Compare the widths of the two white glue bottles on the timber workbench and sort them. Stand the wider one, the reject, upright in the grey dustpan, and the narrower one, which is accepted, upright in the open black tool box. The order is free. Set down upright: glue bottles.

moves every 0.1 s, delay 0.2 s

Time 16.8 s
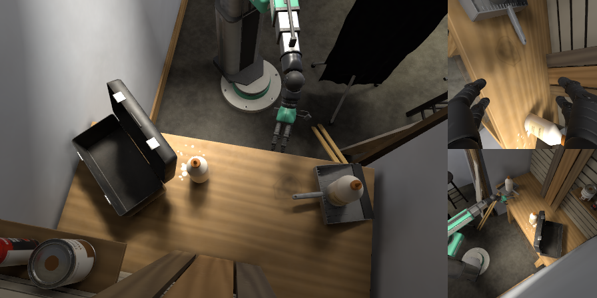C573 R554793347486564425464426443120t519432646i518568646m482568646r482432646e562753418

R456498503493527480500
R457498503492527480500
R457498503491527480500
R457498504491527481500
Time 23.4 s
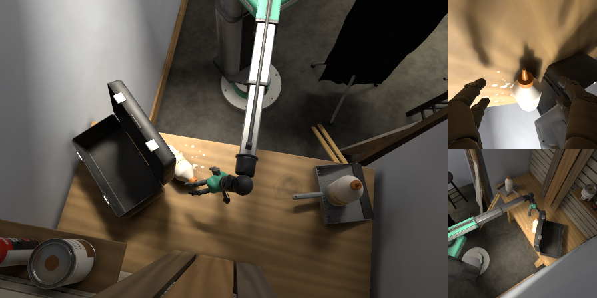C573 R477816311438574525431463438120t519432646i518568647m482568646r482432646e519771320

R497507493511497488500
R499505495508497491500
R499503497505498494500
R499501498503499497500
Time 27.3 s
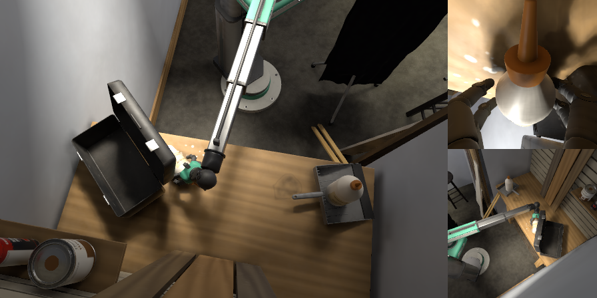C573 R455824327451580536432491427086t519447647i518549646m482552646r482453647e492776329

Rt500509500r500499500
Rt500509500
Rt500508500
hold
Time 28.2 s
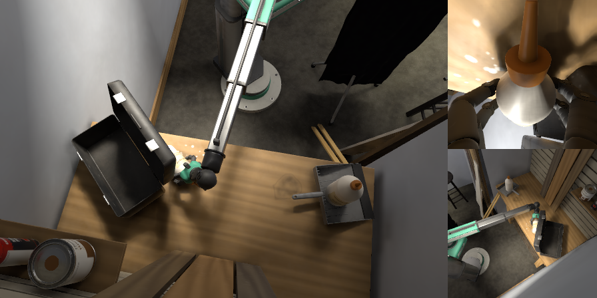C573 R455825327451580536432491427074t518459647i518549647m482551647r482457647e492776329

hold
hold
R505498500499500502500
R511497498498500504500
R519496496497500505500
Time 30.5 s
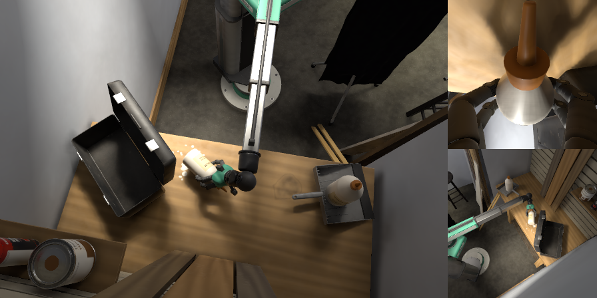C573 R483817321440575529434475429069t518461646i518546647m482548647r482459647e524772328

R501470501e504478499
R501472500e503479499
R500473500e501478499
R501472500e502479499
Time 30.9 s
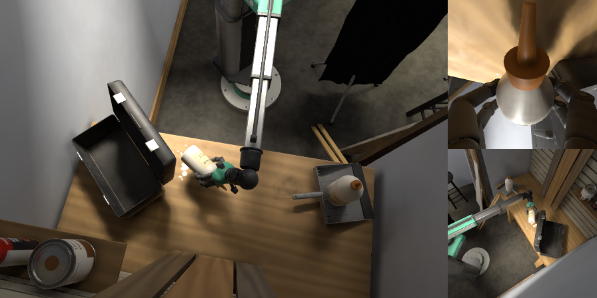C573 R483805321438573530435473429069t518461646i518546647m482548647r482459647e525762328

R501471501e502479499
R501471501e502479499
R500472501e501479499
R501473500e501479499
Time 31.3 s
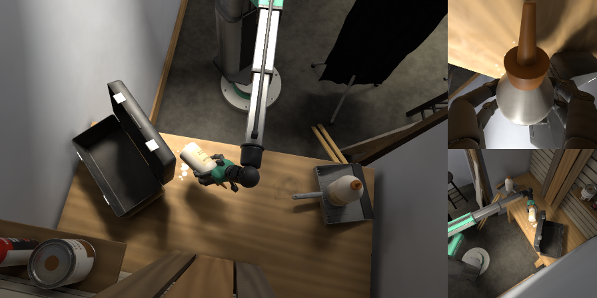C573 R483795321438573530435473429069t518461646i518546647m482548647r482459647e525752328

R501473500e501478499
R501474500e501479499
R500478501e499478500
R500484501500500499500e499484500
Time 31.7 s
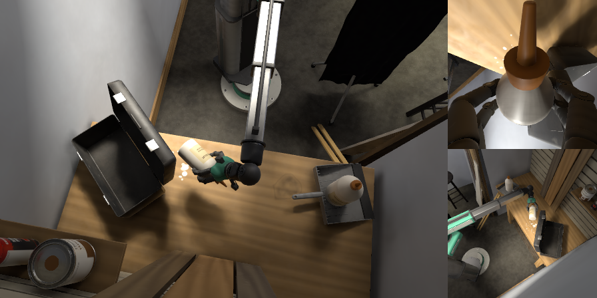C573 R483784321439573529434474429069t518461646i518546647m482548647r482459647e525739328

hold
hold
R501498500
hold
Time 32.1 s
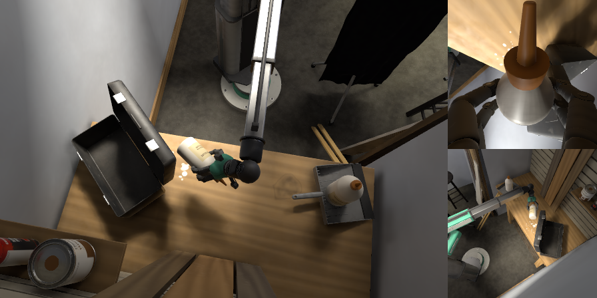C573 R483781321440574529434474429069t518461646i518546647m482548647r482459647e524735328

hold
R500503495499501498500
R499509489496502494500
R497515482494503489500
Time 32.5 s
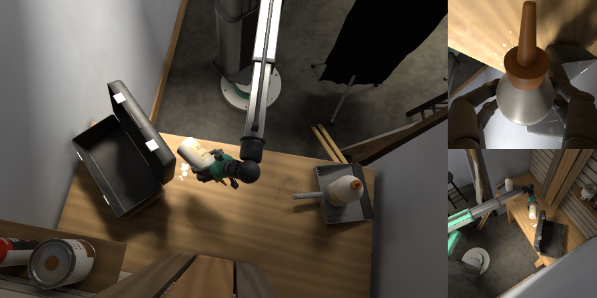C573 R483781321440575529434474430069t518461646i518546647m482548647r482458647e524735328

R497517478493504486500
R497517478492504485500
R498515479491504485500
R498512480491504485500
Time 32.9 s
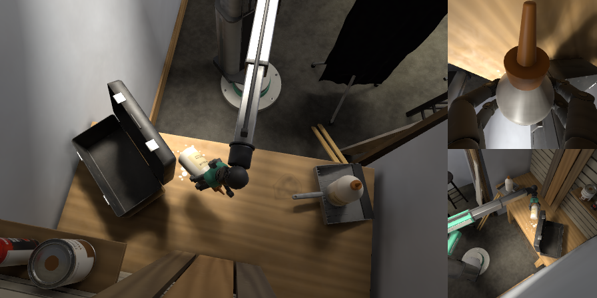C573 R482788312457587524426481435069t518461646i518546647m482549647r482459647e515735323

R497510480491504485500
R495508481491504485500
R492506481491503485500
R489503480491503485500
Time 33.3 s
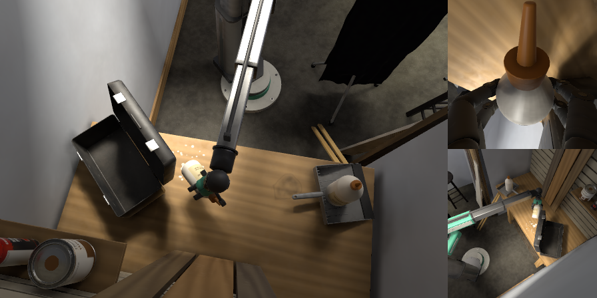C573 R482795303480597512419490442069t518461646i518546647m482549647r482459647e502735320

R485501479490503485500
R481498479489503486500
R477496479488503487500
R474493479488502488500
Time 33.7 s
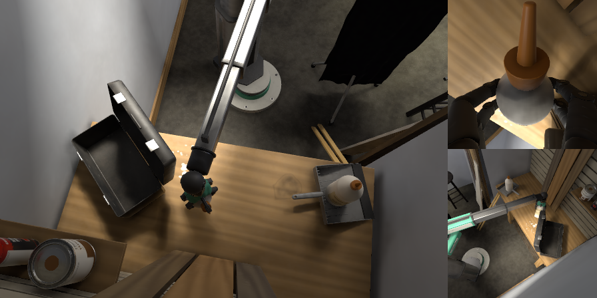C573 R477796293504600497415502447069t518461646i518546647m482549647r482459647e485734319

R472491479487502488500
R472488482486503489500
R472486485485503491500e459503514
R474484489484503492500e463503518
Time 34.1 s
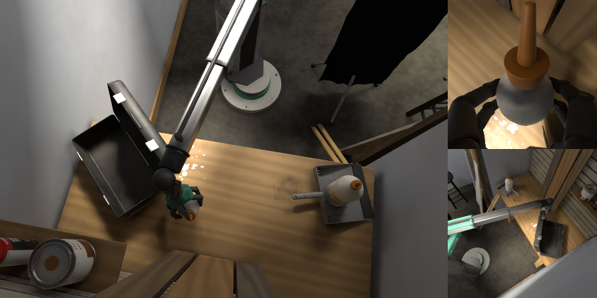C573 R466793283522595477414508449069t518461646i518546647m482549647r482459647e464734319

R474482492484504492500e466503522
R476479496483504493500e469503525
R475477501483504494500e471503529
R473475507483504494500e471503533
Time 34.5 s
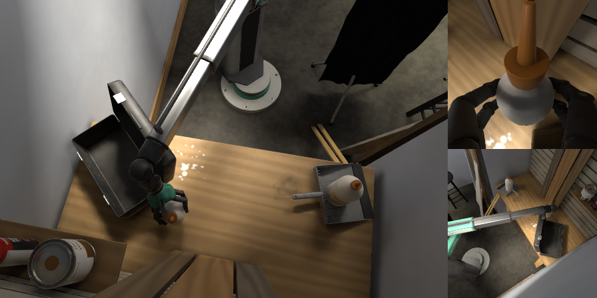C573 R453784276533581451412507452069t518461646i518546647m482549647r482459647e444734329

R470474512483504494500t500531492i499451486e469502535
R466474519485503495500e466502539
R462476525487502495500e463502539
R459480530490502496500e460503539
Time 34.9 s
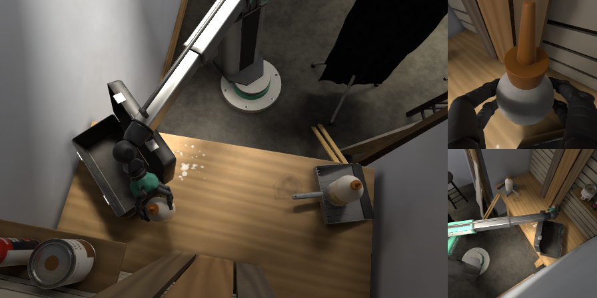C573 R440773281536563431410503456069t518461646i518546647m482549647r482459646e431734345

R458486532493501497500e461503537
R459491534496501498500e461503534
R459496535i499451486m499449486r499551481e462503532
R460499536501500500500e463502531
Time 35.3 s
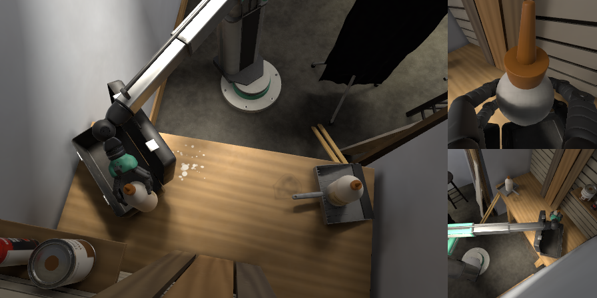C573 R422767294537552423409502458069t518461646i518546647m482549647r482459646e414734361

R460502536502500501500e464502531
R462504537502501502500e467503532
R463505539503502502500e471503533
R465505541503502502500e473502534
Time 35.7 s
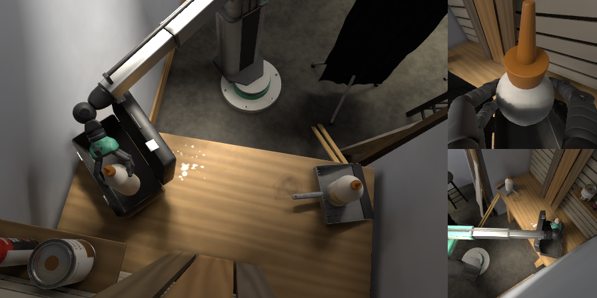C573 R406768308537554424409502458069t518461646i518546647m482549647r482459646e402734371

R466506542503502503500e475502535
R468506542504503504500e479502536
R469506542504503504500e481502536
R474505536503503503500e484502531
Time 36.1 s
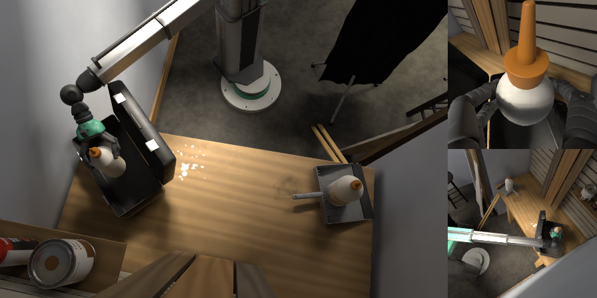C573 R388771328531559426408501462069t518461646i518546647m482549647r482459647e388734391

R480504528502503502500e487503524
R486502519502502502500e490502516
R491501513e493502509
R495500506e495503504
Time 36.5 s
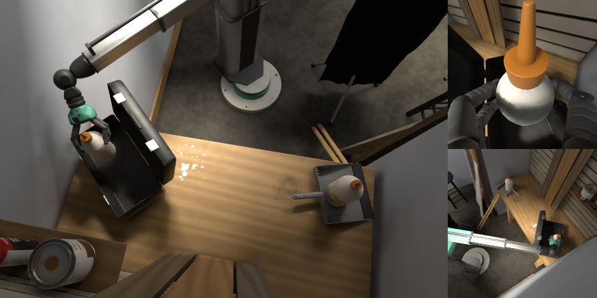C573 R379773340527562426406499465069t518461646i518546647m482549647r482459647e383735400

Re498503501
R500499501
Ri499451486m499449486r499551481
Ri499451486m499449485r499551480
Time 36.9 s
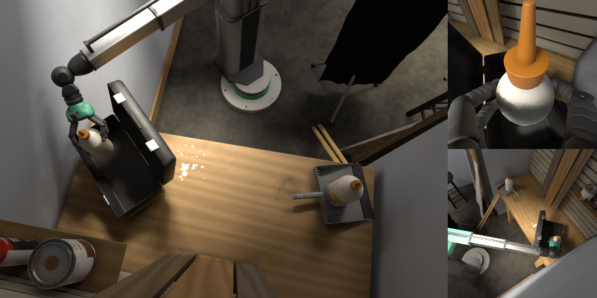C573 R377774342526563427406498465069t518461646i518546647m482549647r482459647e381734403

hold
R501499501
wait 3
R501501502i499451485m499449485r499551480e499504502
R501506502i499451485m499449485r499551480e499509502
R500512501i499451485m499449485r499551480e499515501
R500519501i499451485m499449485r499551480e499518499
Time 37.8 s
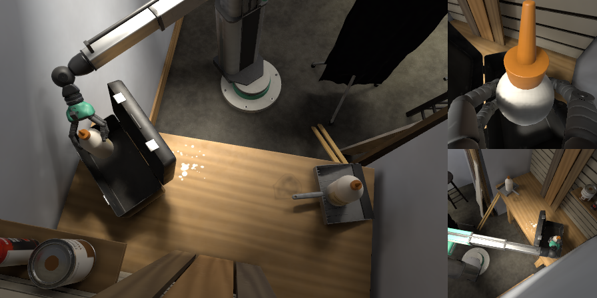C573 R378774342526563427406498465069t518461646i518546647m482549647r482459646e381735403

R500525501i499452485m499449485r499551480e500521498
R500525501i499452485m499449485r499551480e500522499
R500523501i499452486m499449485r499551481e499522499
R501523501i499452486m499449485r499551480e500522500
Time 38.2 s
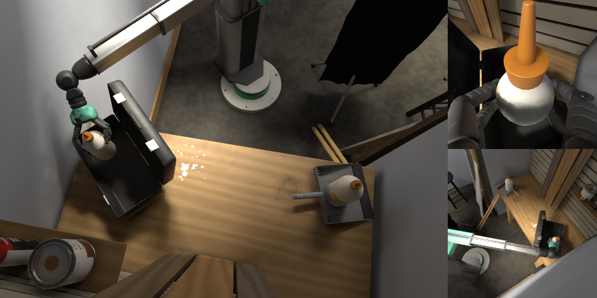C573 R378783342526564428406498465069t518461646i518546647m482549647r482459646e381745402

R501523501i499452486m499449485r499551480e500522500
R500523501i499452486m499449486r499551481e499522500
R500523501i499452486m499449486r499551481e499522500
R500523501i499452485m499449485r499551480e499522500
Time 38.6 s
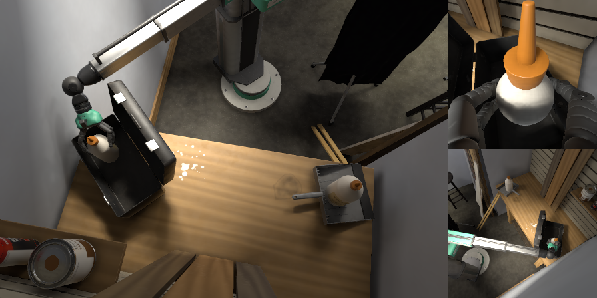C573 R378792342526564428406498465069t518461646i518546647m482549647r482459646e381752402

R501523501i499452485m499449485r499551480e499522500
R500520502i499452486m499449486r499551481e499522502
R500513502i499452486m499449486r499551481e498518503
R500505501i498452486m499449486r499551481e499509501
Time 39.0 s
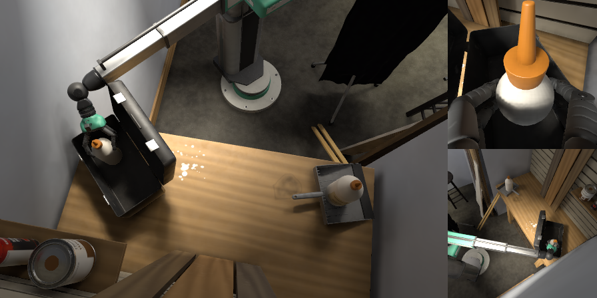C573 R378802342526564428406498465069t518461646i518546647m482549647r482459646e381762402

Ri498452486m498449486r499551481e500503499
Ri498452486m498449485r499551480
Ri498452486m498449486r499551481
Ri498452486m498449486r499551481
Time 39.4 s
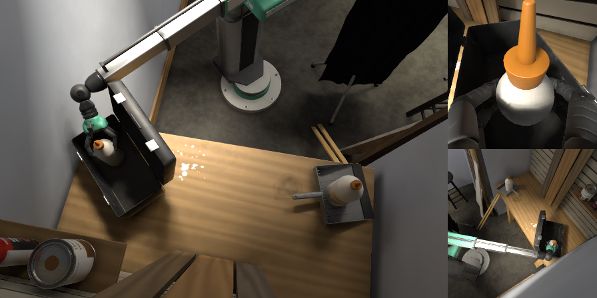C573 R378805342526563427406498465069t518461646i518546647m482549647r482459646e381767403

R501502499t500525495i499460491m499458491r499543487
Rt500510499i499484499m499483499r499517498
Rt500499500i500501500m500501500r500499500
Rt500498500i500501500m500501500r500498500
Rt500497500i500502500m500502500r500497500
Rt500497500i500502500m500502500r500497500
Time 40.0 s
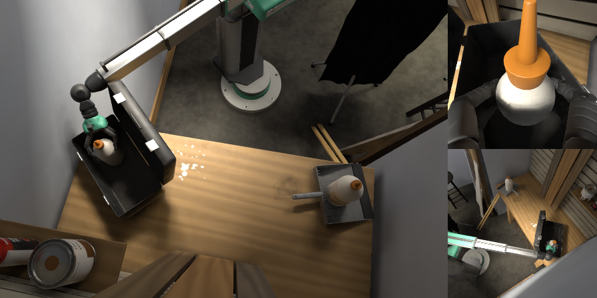C573 R378806342526563427406498466074t518459646i518549647m482552646r482457646e381767403

Rt500485500i500510500m500509500r500489500
Rt500481500i500517500m500518500r500482500
Ri500512500m500514500r500486500
Rt500493500i500504500m500504500
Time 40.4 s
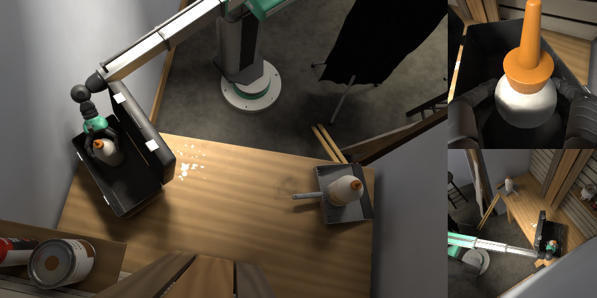C573 R378806342526564427406498465091t518449646i518556647m482558646r482449647e381767403

Ri500498500m500495500
Rm500493500
hold
Ri500499500
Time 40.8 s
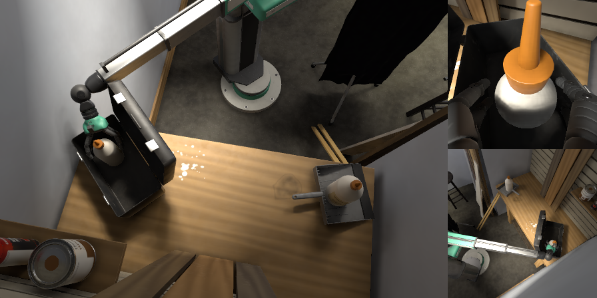C573 R378806342526564427406498465109t518438646i518563647m482564647r482438647e381767403

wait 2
R500499500
R500495500e499496500
R500487500e499488500
R500480500e499481500
R500474500e498478501
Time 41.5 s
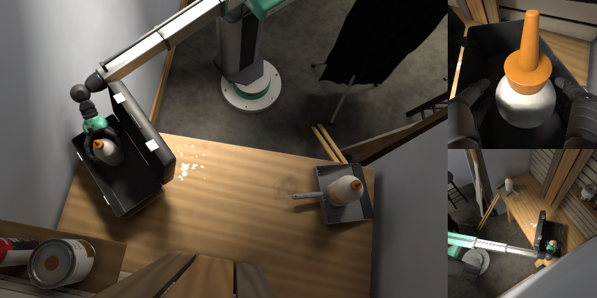C573 R378803342526563427406498465108t518438646i518562647m482562646r482438647e381764403

R500470500e498478503
R500473500e498478502
R500475500502500500500e499478500
R500475499e499478500
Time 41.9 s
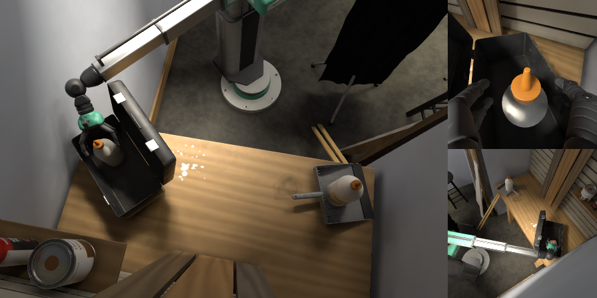C573 R378793342526562426406498465108t518438646i518562647m482562646r482438647e381757403

R500475500e499478500
R500475500e500478501
R500475500e500478501
R500476500e500478500
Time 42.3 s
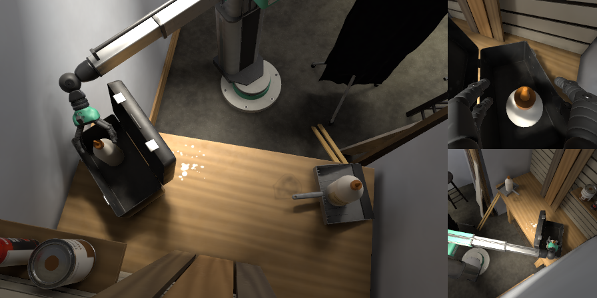C573 R378783342527562426406499465108t518438646i518562647m482562646r482438647e381747403

R500480500e501478499
R500486500e501483498
R500494500
hold
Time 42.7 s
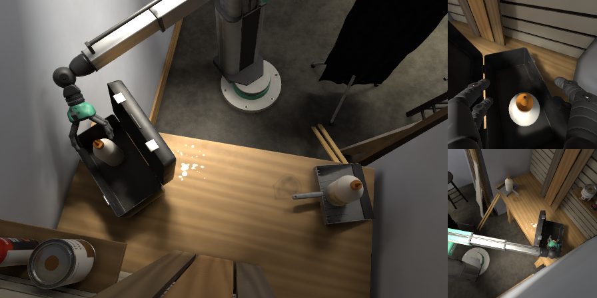C573 R378774342526563427406499465108t518438646i518562647m482562646r482438647e381737403

hold
hold
hold
R498497509498502500500
R496494519497505499500
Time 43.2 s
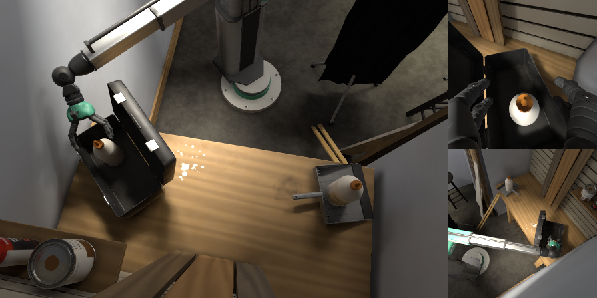C573 R378774342526563427406499465108t518438646i518562647m482562646r482438647e381735403

R493491530495508499500
R492489535494510498500
R493489535494509498500
R494490529495508499500
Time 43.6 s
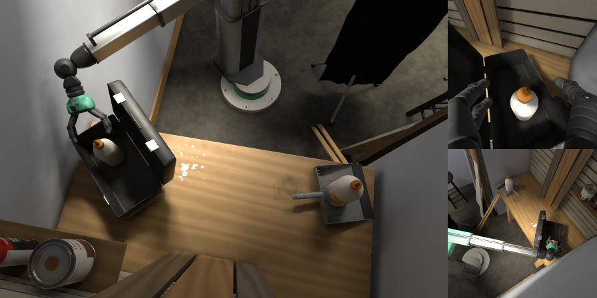C573 R376771349522559422404498472108t518438646i518562647m482562646r482438647e382735412

R495493520496506500500
R497496514498504500500
R499498507499502500500
hold
